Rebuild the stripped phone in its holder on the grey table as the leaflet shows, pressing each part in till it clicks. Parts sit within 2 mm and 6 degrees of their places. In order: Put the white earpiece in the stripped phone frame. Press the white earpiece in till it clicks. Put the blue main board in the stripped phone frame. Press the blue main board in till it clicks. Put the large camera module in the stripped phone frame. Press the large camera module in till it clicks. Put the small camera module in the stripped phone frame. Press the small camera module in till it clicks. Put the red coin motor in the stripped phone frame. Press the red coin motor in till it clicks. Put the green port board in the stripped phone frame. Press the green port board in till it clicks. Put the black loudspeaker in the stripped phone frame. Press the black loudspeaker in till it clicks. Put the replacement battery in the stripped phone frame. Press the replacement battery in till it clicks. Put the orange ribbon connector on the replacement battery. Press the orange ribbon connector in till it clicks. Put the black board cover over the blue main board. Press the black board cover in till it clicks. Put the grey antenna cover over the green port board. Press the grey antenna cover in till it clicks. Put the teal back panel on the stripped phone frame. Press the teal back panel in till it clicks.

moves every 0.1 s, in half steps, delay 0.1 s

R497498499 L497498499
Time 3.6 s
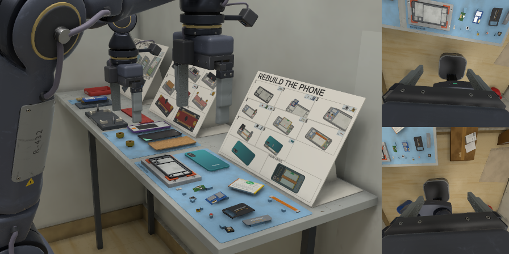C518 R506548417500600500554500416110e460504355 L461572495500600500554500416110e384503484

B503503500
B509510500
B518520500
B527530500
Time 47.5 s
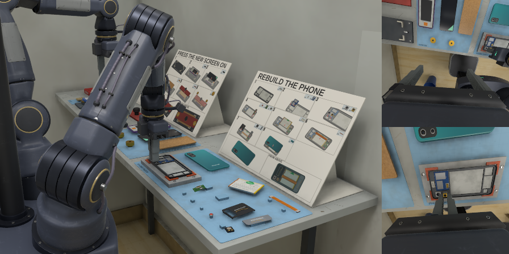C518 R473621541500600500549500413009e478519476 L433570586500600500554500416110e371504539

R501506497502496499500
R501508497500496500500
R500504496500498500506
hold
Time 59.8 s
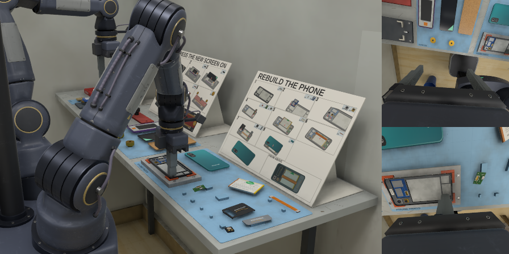C518 R487623519500600500549500413000e485514459 L433570586500600500554500416110e371504539

R518470481505508491500
R536478463507514486500
R555492446509518481500
R565500437510518478500
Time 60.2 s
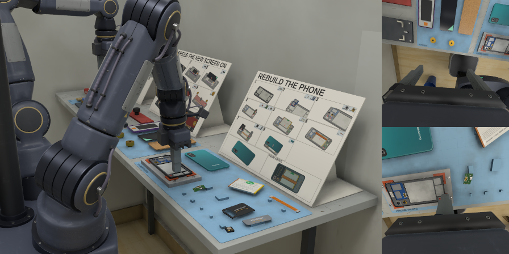C518 R492618515506600503543500410005e482511454 L433570586500600500554500416110e371504539

R559506444511516480500
R544510460509514485500
R525514478505508491500
R509516492
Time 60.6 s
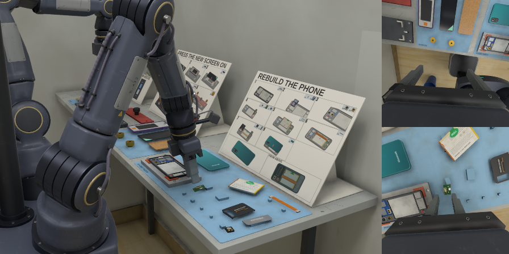C518 R503620505519598508533501406031e479507446 L433570586500600500554500416110e371504539

R501512497
hold
hold
hold
R504512498497502499500
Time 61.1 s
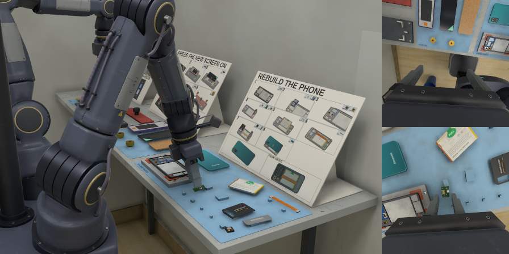C518 R504622504520598508533501406031e479508448 L433570586500600500554500416110e371504539

R507524501495504498500
R505524502
R503514501
R501506497
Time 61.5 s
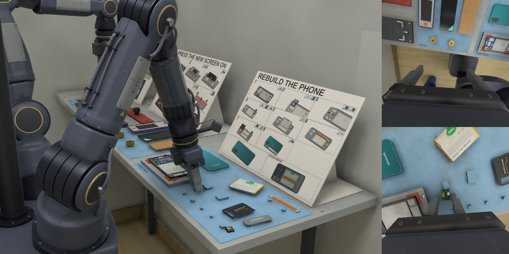C518 R505626505521598505531498405031e480509452 L433570587500600500554500416110e371504539

hold
hold
R499500498500500500486
hold
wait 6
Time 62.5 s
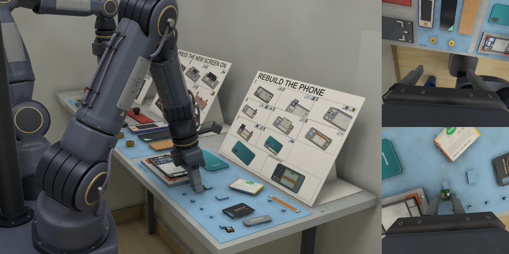C518 R505627505521598505531499405031e481510453 L433570586500600500554500416110e371504539

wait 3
R501500497500500500496
hold
hold
R499500498
R499498498
R499486498
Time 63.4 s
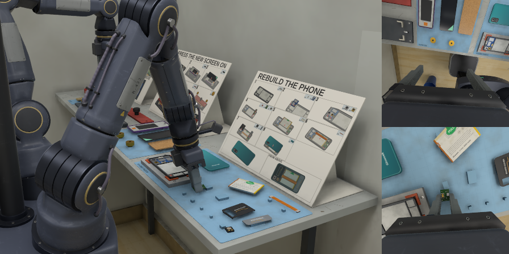C518 R505627505521598506531499405020e481510452 L433570586500600500554500416110e371504539

R496472500
R484464513496492506500
R470464530493486514500
R453472548492482521500
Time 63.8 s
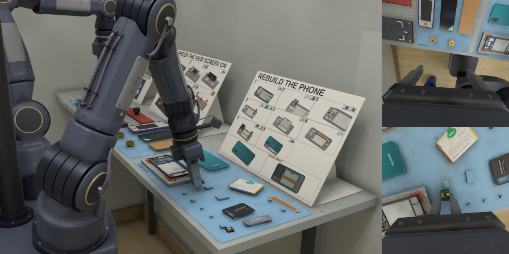C518 R504622506519598505533498406020e480509450 L433570586500600500554500416110e371504539

R441480560492480523500e523520529
R444492557493482520500e524522535
R456502545496484517500
R475512524
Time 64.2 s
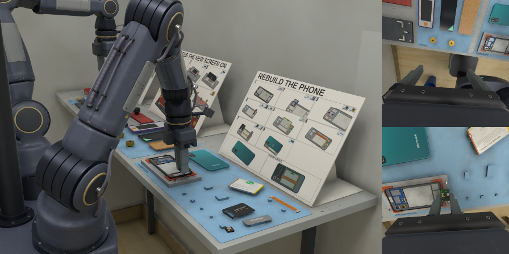C518 R494618517505600501546499411020e484512455 L433570586500600500554500416110e371504539

R492516506500498504500
R497512499
hold
hold
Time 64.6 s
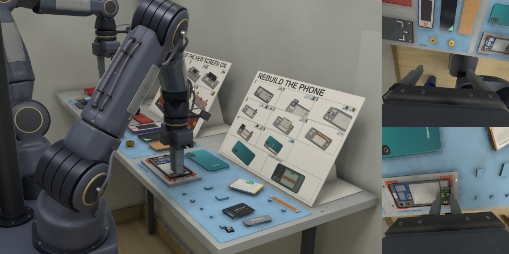C518 R491621520500600500549500413020e486514458 L433570586500600500554500416110e371504539

hold
R498502496500498500500
R498506494500496500500
R498508494
R498504496500500500510
